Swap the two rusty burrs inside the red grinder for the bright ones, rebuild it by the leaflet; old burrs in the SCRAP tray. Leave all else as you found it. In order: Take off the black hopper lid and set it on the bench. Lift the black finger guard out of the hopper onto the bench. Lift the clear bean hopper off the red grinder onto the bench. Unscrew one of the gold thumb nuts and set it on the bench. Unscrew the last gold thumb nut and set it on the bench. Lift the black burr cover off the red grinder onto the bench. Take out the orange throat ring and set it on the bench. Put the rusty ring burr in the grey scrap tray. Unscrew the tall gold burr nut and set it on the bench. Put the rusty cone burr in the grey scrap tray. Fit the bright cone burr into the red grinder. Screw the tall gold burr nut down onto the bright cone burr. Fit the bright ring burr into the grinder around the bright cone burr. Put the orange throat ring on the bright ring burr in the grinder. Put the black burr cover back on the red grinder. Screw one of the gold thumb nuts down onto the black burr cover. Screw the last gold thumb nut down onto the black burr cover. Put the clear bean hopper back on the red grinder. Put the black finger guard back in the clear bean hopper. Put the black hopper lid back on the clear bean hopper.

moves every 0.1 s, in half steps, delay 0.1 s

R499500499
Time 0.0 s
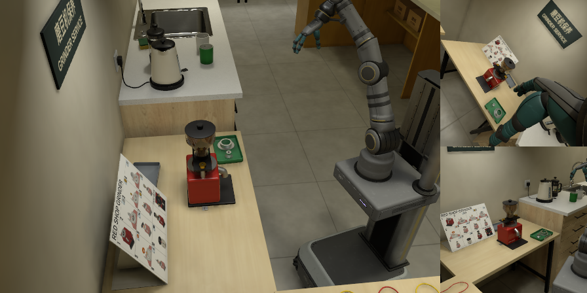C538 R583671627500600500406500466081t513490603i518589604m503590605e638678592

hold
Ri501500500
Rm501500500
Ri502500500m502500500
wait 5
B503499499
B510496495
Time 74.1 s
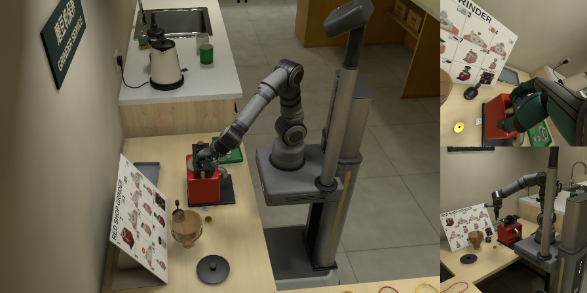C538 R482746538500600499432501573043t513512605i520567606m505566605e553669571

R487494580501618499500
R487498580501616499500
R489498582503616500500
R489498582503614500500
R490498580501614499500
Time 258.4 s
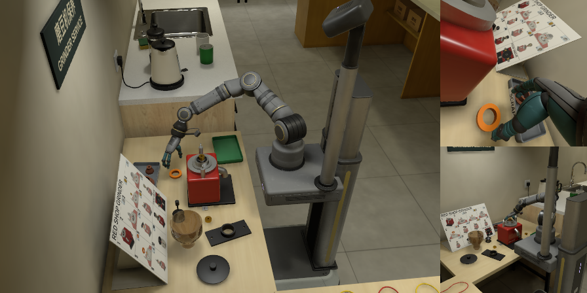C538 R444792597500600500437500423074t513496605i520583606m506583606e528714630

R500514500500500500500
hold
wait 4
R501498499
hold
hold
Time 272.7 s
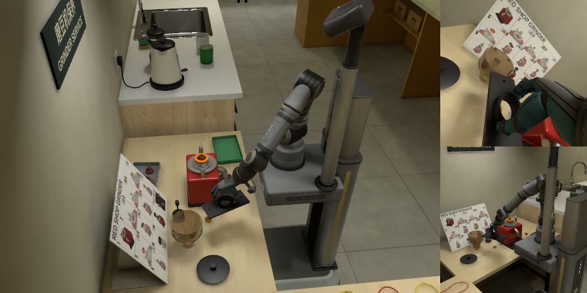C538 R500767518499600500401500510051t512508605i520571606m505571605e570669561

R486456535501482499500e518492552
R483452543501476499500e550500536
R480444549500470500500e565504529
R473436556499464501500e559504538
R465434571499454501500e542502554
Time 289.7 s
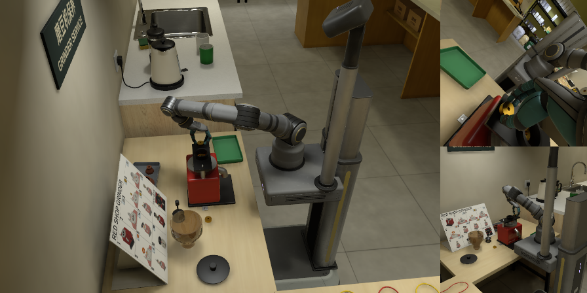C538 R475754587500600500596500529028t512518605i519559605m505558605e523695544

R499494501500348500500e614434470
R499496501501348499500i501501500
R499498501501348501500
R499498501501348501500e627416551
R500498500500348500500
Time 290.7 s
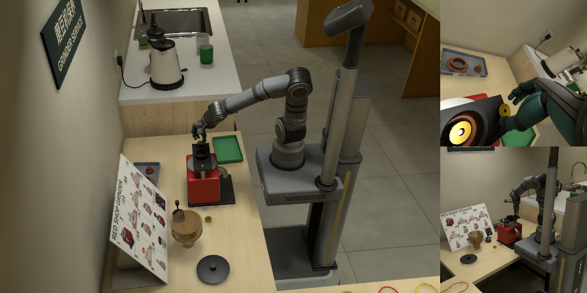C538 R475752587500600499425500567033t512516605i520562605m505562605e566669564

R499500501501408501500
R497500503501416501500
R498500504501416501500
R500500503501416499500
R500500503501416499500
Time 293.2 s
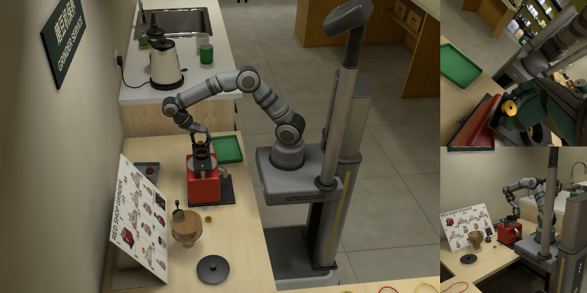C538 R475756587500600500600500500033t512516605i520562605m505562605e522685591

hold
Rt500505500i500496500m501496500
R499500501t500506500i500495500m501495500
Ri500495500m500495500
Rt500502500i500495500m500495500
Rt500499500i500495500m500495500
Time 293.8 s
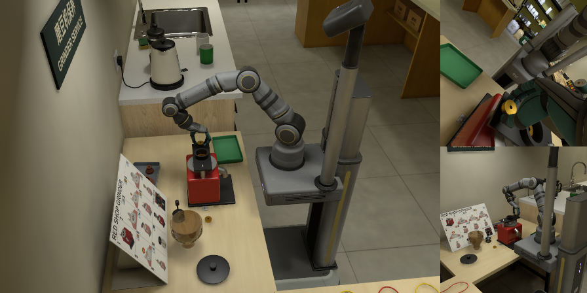C538 R475756587501600500600499499024t512520605i520556606m506556606e522685591

Rt501507498i499497499m500497499
Rt502516496i499494498m500495497
Rt503523493i498491497m499491496
R500500500500510500500
R500500500500538500500t503521493i498489497m499490496
R500500500500574500500t502516495i499491497m500492497
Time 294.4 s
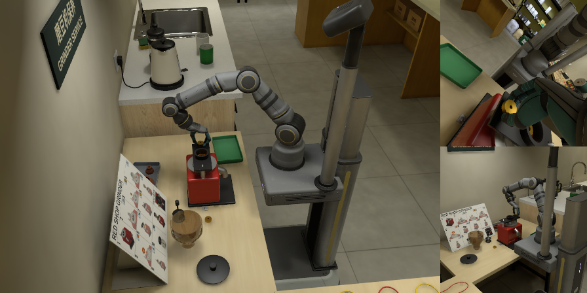C538 R475756587500600500600500494021t512523604i520556605m505556605e522685592

R500500500500610500500t502515496i499492498m500493498
R500500500500634500500
R500498500500648500500
R500500500500654500500t502517495i499491498m500492497
R500500500500656500500i499492498m500493497
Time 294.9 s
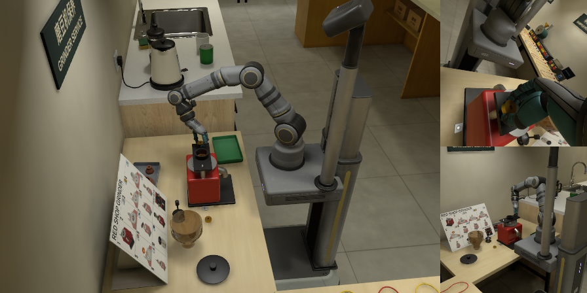C538 R475756587500600501557500418021t512522604i520556605m505556605e529681596

R499500499499656501500t502516496
R499498499499656501500t502518495
R499498499499654501500t503520493i499491497m499492497
R497500500500654500500t503523492i499490497m499491497
R497500500500654500500
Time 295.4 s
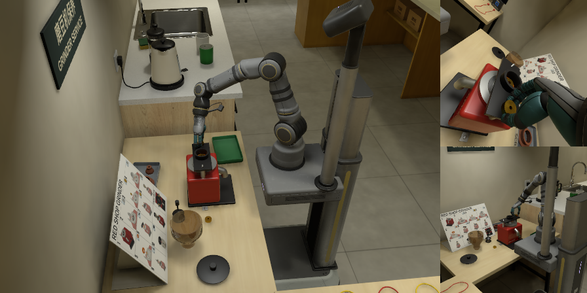C538 R475756587500600500451500413021t512522604i520555605m505555605e548670588

R497500500500654500500
R499500499499648501500
R499498499499630501500
R499498499500610503500e544502429
R496496498501598501500
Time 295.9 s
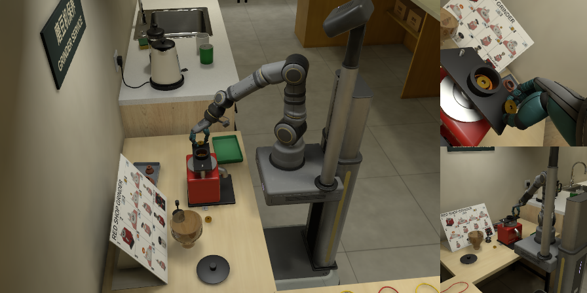C538 R475756587500600499400500494020t510523604i521555605m504555605e564667574

R496496498501596501500
R496496498500600500500t506521493
R496498498500608500500
R496500498500624500500
R496500498501640499500
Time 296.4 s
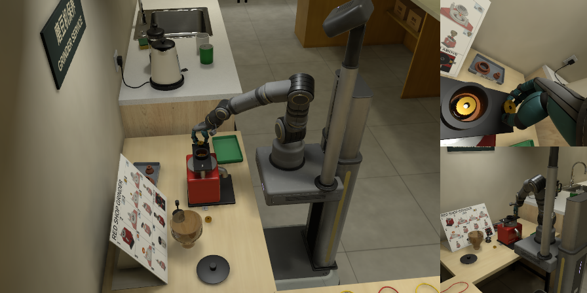C538 R475756587499600499422500563020t511522604i521555605m504555605e562677543

R496500498501650499500
R496500498499654499500
R497500500500656500500
R497500500500656500500
R497500500501656499500e370552536
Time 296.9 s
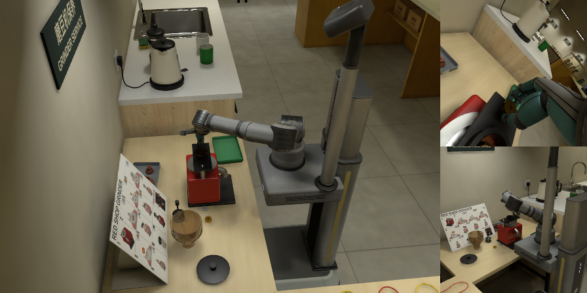C538 R475757587499600500519500598020t511522604i521555605m504554605e542705523

R497500500499656499500e376516566
R497500500499656499500e386484592
R497498500499656499500e403472604
R497498500499656499500e421474603
R497498500499650499500e437482594
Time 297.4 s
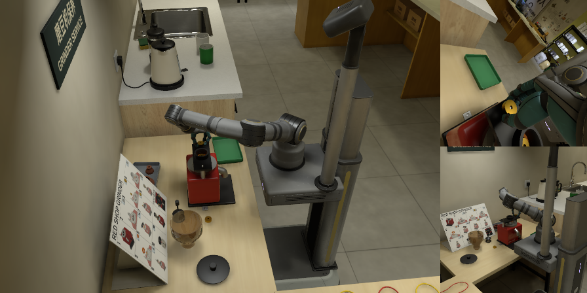C538 R475757587500600501596500527020t510522604i521555605m504555605e519705540

R499498501499634499500e462472582
R500498500499608499500e481468564
R500496500497568500500
Rt508522493i497490497
R500498500499510501500
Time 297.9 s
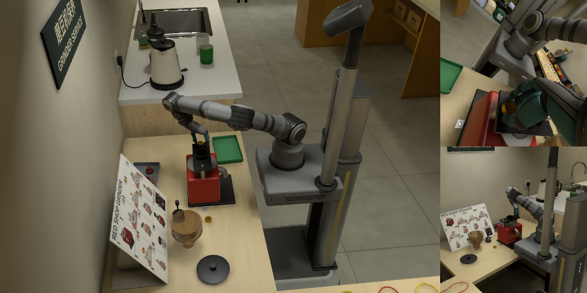C538 R475757587501600500591500458020t510522604i520555605m504555605e514700552

hold
hold
Rt505521493m500492497
R500496500500496500500t502510498i500495499m500496499
R500494500500486500500t499500500i501500500m500500501
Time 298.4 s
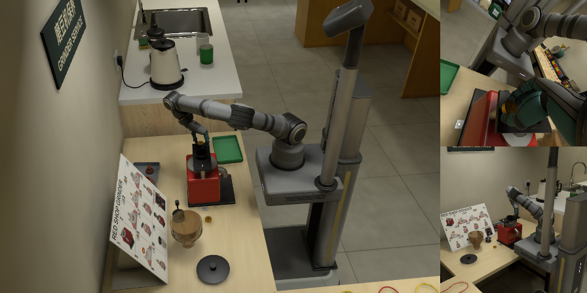C538 R475757587500600500590500457021t512522604i519555605m504555605e514700553

R500488500500444500500t500499500i500501500m500501500
R499482501500398500500t500499500i500502500m500502500e529486467
R499478499500362500500t500498500i499502500m500502499e548474452
R499478499500346500500t500497500i500503500m500503500e570460446
R499484499500342500500t500496500i500504500m501505500e588450445
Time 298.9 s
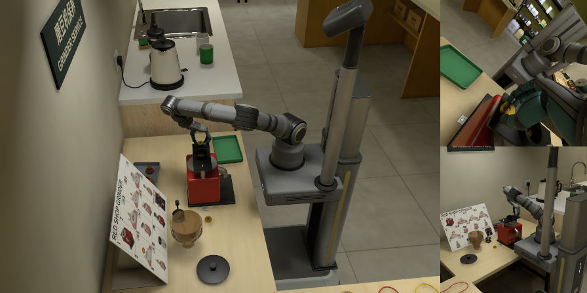C538 R475754587499600501598500521027t512519605i519558605m504558605e520697546

R499488499500342500500m501504500e606440456
R499492499501342499500t501499500e617430473
R499494499501342499500e626422498
R499496501501342499500i501501500
R499498501500344500500
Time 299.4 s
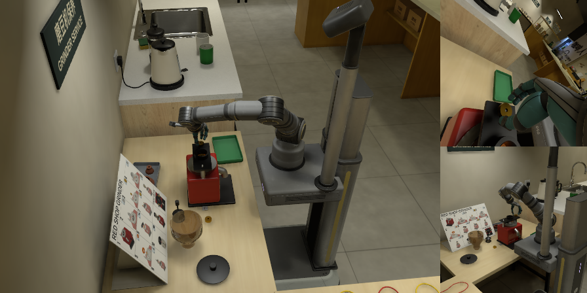C538 R475753587500600500524500597033t513516605i520562605m505562605e544683541

R499498501500344500500
R499502499500346500500
R500506497500356500500
R499508496500368500500
R499506496500384500500
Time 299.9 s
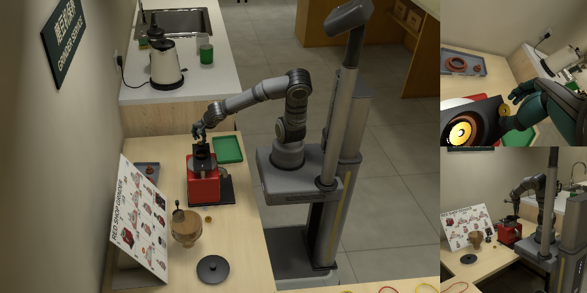C538 R475753587500600499427500568033t513516605i520562605m505562605e565669561

R497502500500398500500
R497500503501410501500
R498498504501414501500
R500498503501416501500
R500500503501412499500
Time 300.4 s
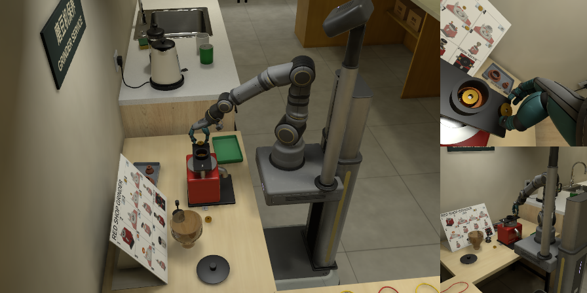C538 R475753587500600499400500508033t513516605i520562605m505562605e568667576

R499500501500408500500
R496500501500398500500
R496498501500380503500
R496498501500362503500
R499498501500350503500
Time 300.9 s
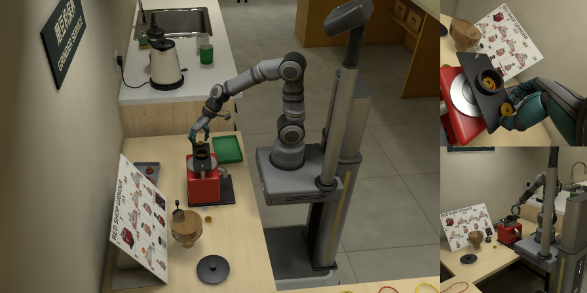C538 R475753587501600500422501437033t513516605i520562605m505562605e556668581

R499498501499344501500
R501500501499344499500
R501502501499344499500
R501504501499344499500
R501506501499344499500
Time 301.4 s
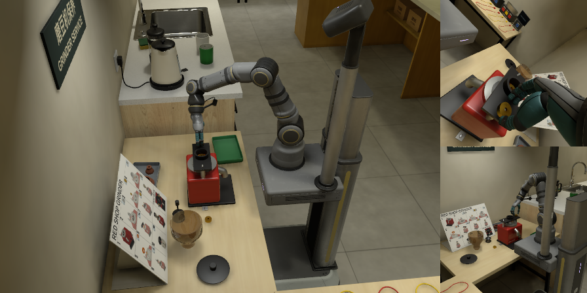C538 R475753587500600501522501402033t513516605i520562605m505562605e533676584

R500510500499344499500
R500514500499352499500
R500514500500374500500
R500514500500400500500e482514495
R500510500500436500500e494506508
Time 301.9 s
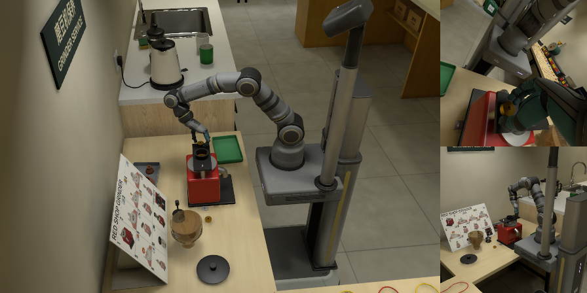C538 R475756587500600500593500464033t513516605i520562605m505562605e522683582

R500504500500466500500e498504513
hold
hold
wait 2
Rt500505500i500495500m500496500
Rm500495500
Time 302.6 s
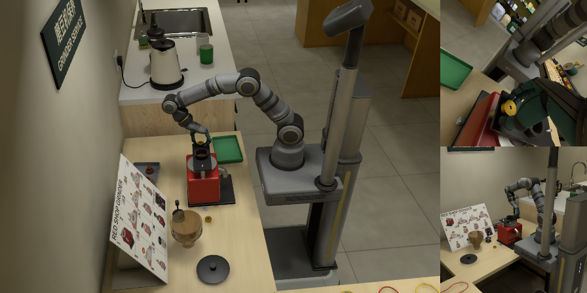C538 R475756587500600500598500479033t513516605i520562605m505562605e522683584

Rt500505500i500494500m500495500
Rt500505500i500494500m500495500
Rt499500500i500494500m500495500
Rt500502500i499498500m500499500
Rt501511497i499495498m500496498
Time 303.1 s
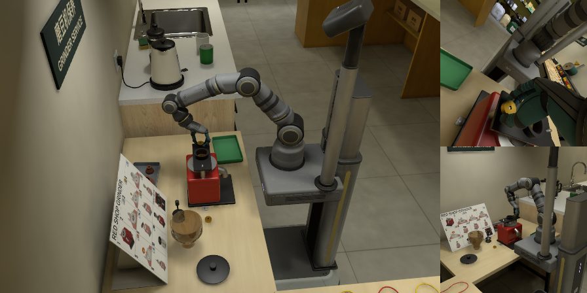C538 R475756587500600500598500479022t513521605i520555606m505556605e522683584

Rt502520494i498492497m500493497
R499500501500510500500t502523492i498489496m500491496
R500500500500538500500
R500500500500572500500i498488496m500490496
R500500500500608500500
R500500500500632500500
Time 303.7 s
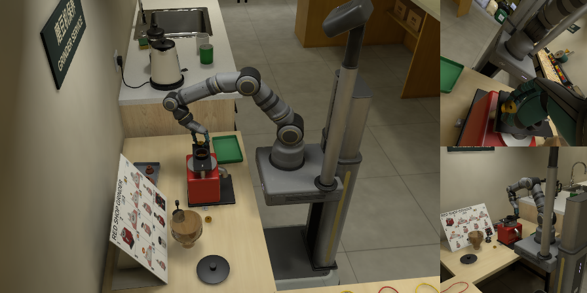C538 R475757587500600500586500449020t513523604i520555605m506555605e523683586

R500500500500648500500
R499500499500652500500
R499500499499654501500
R497498500499652501500
R497498500499652501500
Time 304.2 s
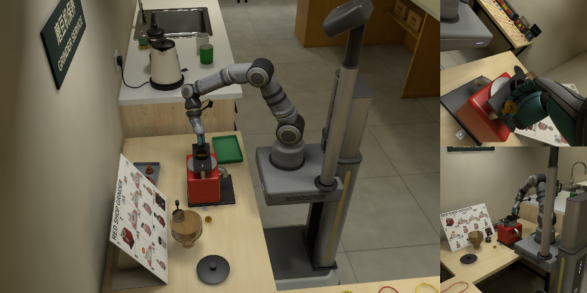C538 R475757587500600501497501400020t512522604i520555605m506554605e537674587

R497500500499652499500
R497500500499652499500
R499500501500646500500
R499500501500632500500
R500500500501616501500t504523492
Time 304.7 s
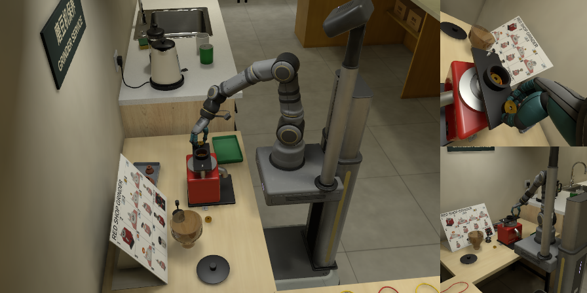C538 R475757587501600500411501454020t512522604i520554605m506555605e559667581

R499500501501602501500
R499498501501590501500
R497498500500582503500e517500454
R497498500500576503500
R496498498500576500500
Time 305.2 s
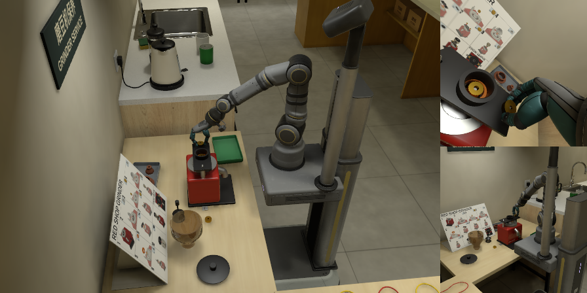C538 R475757587500600500402500518020t513523604i520555605m506555605e566667573

R496498498500584500500
R497498500500592500500e480526393
R497498500500602500500
R497498500500618500500
R497498500500636500500
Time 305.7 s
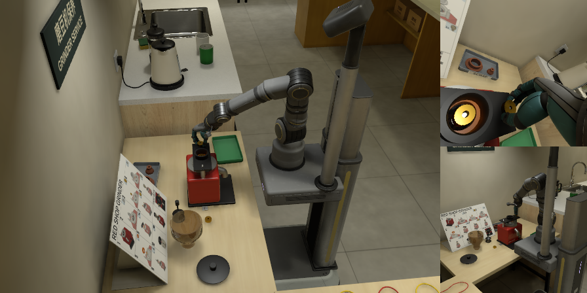C538 R475756587500600500433500574020t513522604i520555605m506555605e562672552

R499500501500648500500
R499500501499652501500
R499500501499654501500
R499500501499654501500
R499500499499654499500
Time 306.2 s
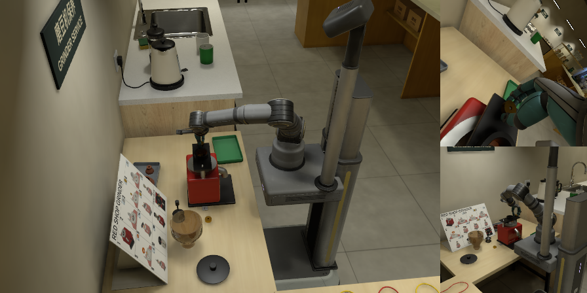C538 R475757587499600501532500595020t513522604i520554605m506555605e541690535

R499500499497650500500
R499498499497640500500
R499498499499626501500e416540551
R499498499499608499500
R499498499497594500500
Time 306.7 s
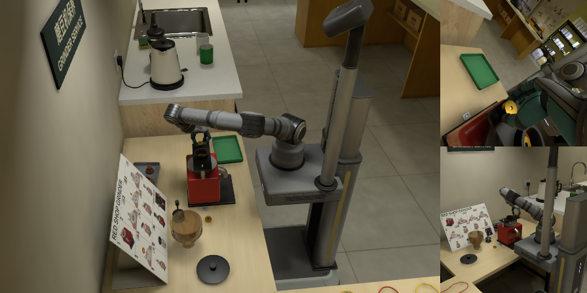C538 R475757587500600501596500527020t509522604i520554605m506555605e520701542

R499498499497580500500t509522493i498490497m499489496
R500498497499570501500
R500498497499562501500e483498526
R500498497499556501500t511523492e490488528
R499498499499552501500e495480530
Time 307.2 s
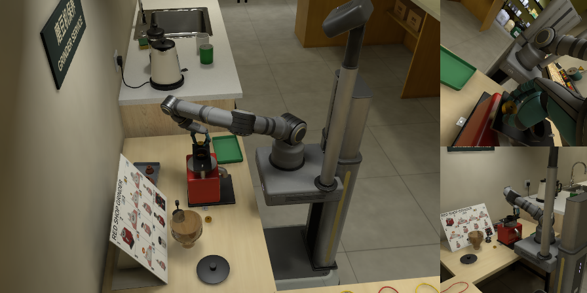C538 R475757587501600501597500477020t510522604i520554605m505555605e514703549

R497498497499546501500
R499498499499532501500
hold
Rt511523492
hold
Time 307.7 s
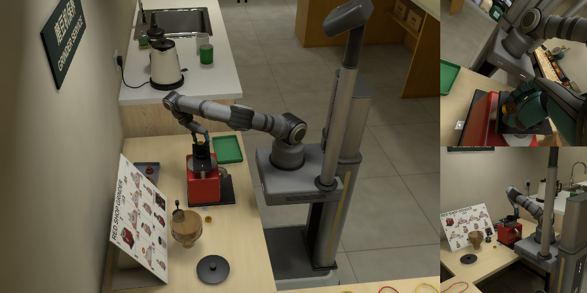C538 R475757587501600501590499457020t510522604i520554605m505555605e514701552

hold
Rt509517496i499493498m499492497e503492503
R497496497t503505499i500498499m500498499
Rt500499500i500501500m500501500
Rt500499500i499502500m500501500
Rt501498500i499502500m500502500
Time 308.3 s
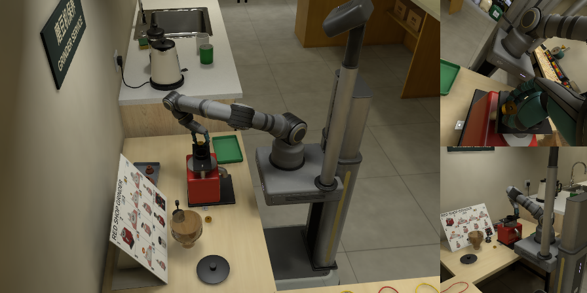C538 R475757587501600501590500457024t509520604i521556605m505557605e514700553

Rt501498500i500502500m500502500
Rt501494500i500506500m500506500
Rt502492500i500510500m500508500
Rm500507500
Rt502496500i500504500
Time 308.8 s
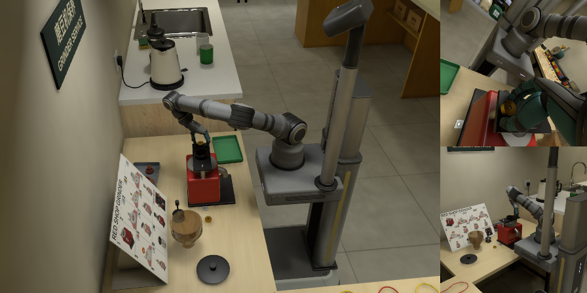C538 R475756587500600500590500457040t511513604i520566605m505565605e514700553

hold
R501496501t501500500
R501480501e508482512
R501464501500496500500e515466519
R499464501500472500500e516466515
R499476501500442500500e519478496
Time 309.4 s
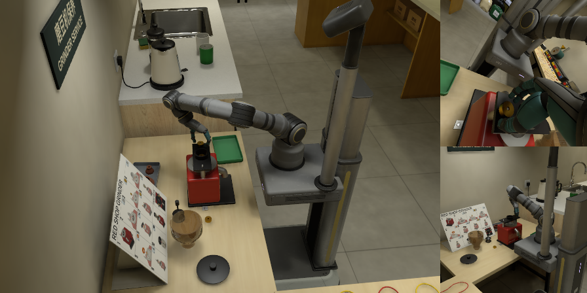C538 R475753587500600500591500458042t512512604i521566605m505567605e516696555

R500490500500406500500e525484477
R500494500500380500500e541480462
R500492500500364500500
R500492500500358500500e576454459
R500492500500356500500e592442469
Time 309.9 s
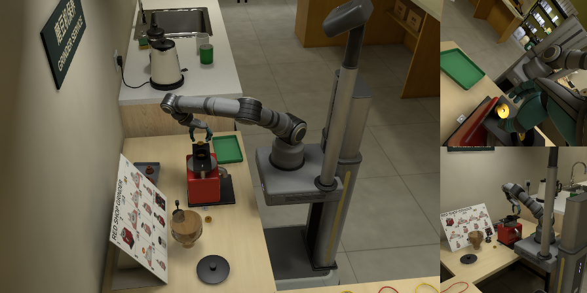C538 R475751587500600500596500529042t512512604i521566605m505567605e525691548

R500492500501356499500e605432487
R500494503501356499500e614426511
R500494503503356500500
R500494503500362500500
R500492500500370500500e605428607
